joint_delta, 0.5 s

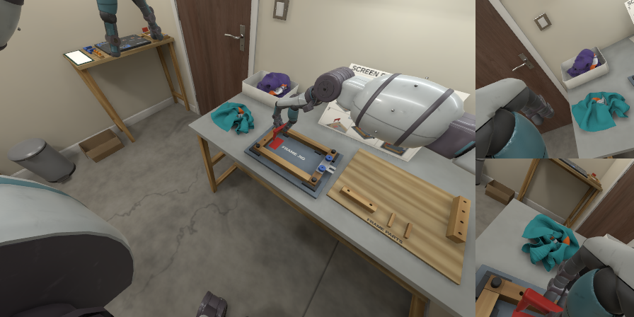R joints 106 25 -88 88 83 -50 -2, 769 118 133, 0 0 -100, 42 91 0, 10, tips 21 42 153, 33 73 155, 9 73 155. L joints 37 80 27 119 82 -95 24, 541 517 446, 0 0 -100, -100 0 0, 119, tips 21 13 152, 30 -130 154, 6 -130 154. Torso joints 451. Base. Camera 198 35 600, 55 29 -78, 46 -89 0

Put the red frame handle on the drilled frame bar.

R471424520384589490303490t503523492i498488496m499488495 L500498502501500499500500 B500500500
